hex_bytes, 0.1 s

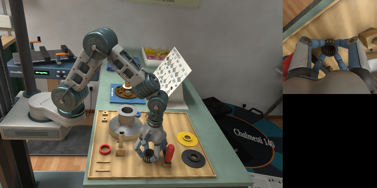R 105 665 657, 0 100 1, -34 0 94, 48, tips 0 -34 157, 34 0 157, 0 33 157, -33 0 157. Base. Camera 1550, 5 50 87, 99 -10 0

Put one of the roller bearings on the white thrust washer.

7FB82976F800800800CB5800800800800800800800800800800800800800800800
